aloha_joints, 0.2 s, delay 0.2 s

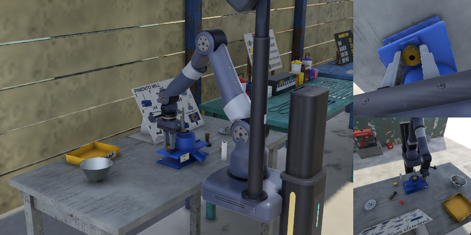R joints 3 36 97 0 47 -86, 476 -19 95, 0 0 -100, 99 -12 0, 26. Torso joints 520. Base. Camera -799 1441 817, 62 -73 -29, -77 -64 -1
[0.045, 0.627, 1.689, -0.005, 0.826, -1.497, 0.24, 0.520, 0.000, 0.000, 0.000]

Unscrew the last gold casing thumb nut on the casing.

[0.043, 0.625, 1.689, -0.005, 0.828, -1.486, 0.34, 0.520, 0.000, 0.000, 0.000]
